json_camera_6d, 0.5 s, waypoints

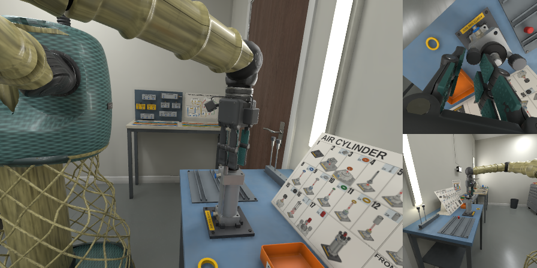R 79 61 464, -5 97 22, 71 -12 69, 26. Base. Camera 376, 6 -97 -22
{"arm": {"position": [0.079, 0.061, 0.464], "rotation": [-0.701, -0.196, 0.686, 0.711, -0.118, 0.693], "gripper": 0.026}, "base": [0.000, 0.000, 0.000]}

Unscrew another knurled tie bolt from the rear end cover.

{"arm": {"position": [0.066, 0.061, 0.459], "rotation": [-0.019, -0.224, 0.974, 0.998, 0.051, 0.031], "gripper": 0.026}, "base": [0.000, 0.000, 0.000]}
